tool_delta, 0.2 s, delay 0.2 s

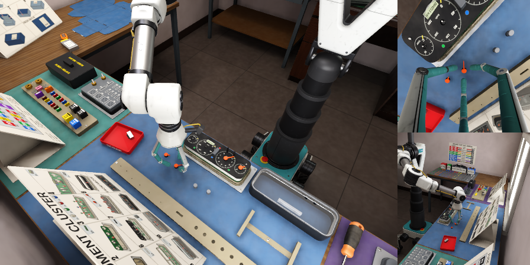R -76 660 388, 0 100 0, -38 0 -92, 37, tips 0 -25 199, 21 12 199, -21 12 199. Base. Camera 684, 0 79 62, 100 0 0

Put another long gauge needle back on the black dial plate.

R500503514500500496490t500505500i496498500m504498500 B500500500
